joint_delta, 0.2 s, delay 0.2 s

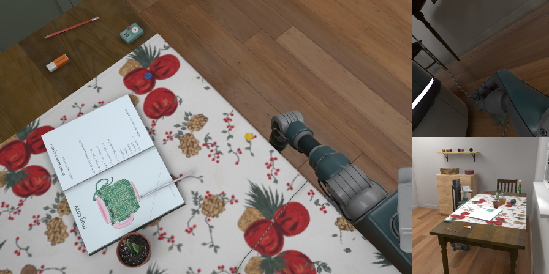R joints -21 60 -54 74 21 62 84, 175 -236 70, 0 95 -31, 100 0 1, 0, tips 15 40 126, 24 50 125, 7 49 126, -10 40 66, -21 39 59. Torso joints 102. Camera 521 -145 1669, -19 -33 -92, -81 58 -4

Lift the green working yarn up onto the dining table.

R488514506519508495490500t502517493i497492497m499492495r500500496l501500497
